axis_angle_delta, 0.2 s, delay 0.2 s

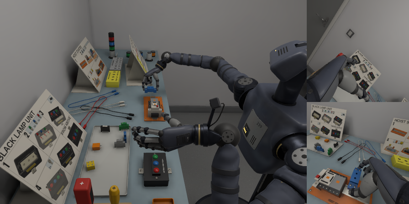R 505 -525 116, -2 48 -88, 100 3 0, 45, tips 16 5 125, 16 85 126, 7 45 63, -10 43 56, -22 42 51. L 533 111 349, 63 -76 -17, -76 -64 4, 96, tips 15 12 123, 21 -106 124, 4 -106 125, -13 -107 122, -28 -104 102. Base. Camera 566 624 753, -6 -84 -54, -100 4 5

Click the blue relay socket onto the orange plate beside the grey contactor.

right position: -2.3 1.5 -5.5; rotation: 0.01 0.01 -1.00 1.0; gripper: 3.0; thumb: 0.5 4.1 -0.8; index: 0.3 -4.1 -1.0; middle: 0.0 0.0 0.0; ring: 0.0 0.0 0.0; little: 0.0 0.0 0.0
left position: 0.0 0.0 0.0
base: 0.0 0.0 0.0
